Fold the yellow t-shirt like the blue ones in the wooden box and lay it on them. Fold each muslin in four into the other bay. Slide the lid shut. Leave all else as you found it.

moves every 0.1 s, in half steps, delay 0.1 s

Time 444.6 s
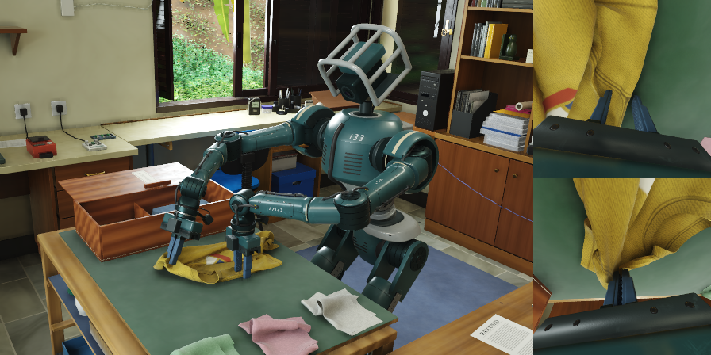C519 R443682579476591465582500443003e475620670 L492689583500600500557500418032e560626553

L500500500500500500497
L500500500500500500490
Le498490499
hold
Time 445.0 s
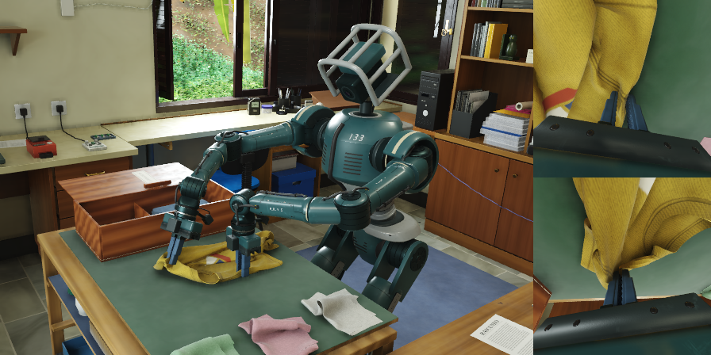C519 R443682579476591465582500443003e475620670 L492689583500600500557500418017e560626552

hold
L500502500
L500502500500500500492
hold
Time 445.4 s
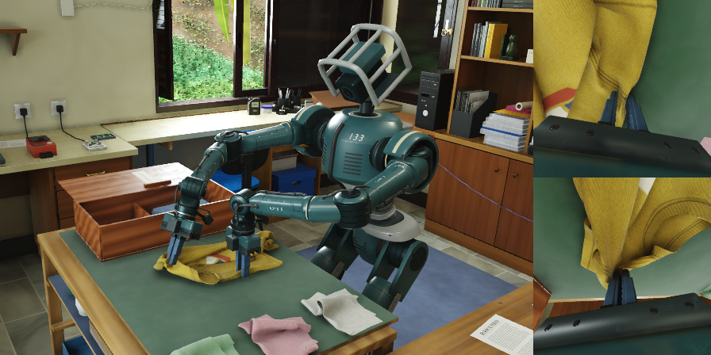C519 R443682579476591465582500442003e475620670 L492689583500600500557500418013e560624552

hold
hold
L500502500500500500495
hold
hold
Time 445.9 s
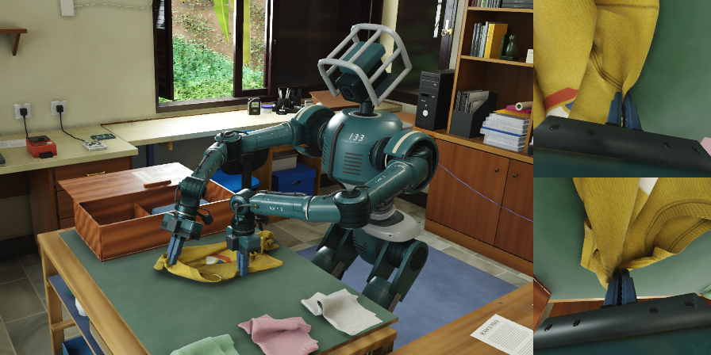C519 R443682579476591465582500443003e475620670 L492689583500600500557500418004e560625552

hold
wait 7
L500498500
L502494501
L502490501
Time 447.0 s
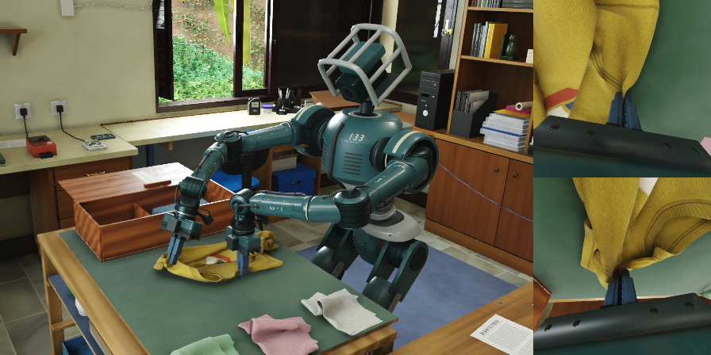C519 R443682579476591465582500443003e475620670 L492689583500600500557500418003e560624552

L502488501
L500488500
L500488500
L502488501
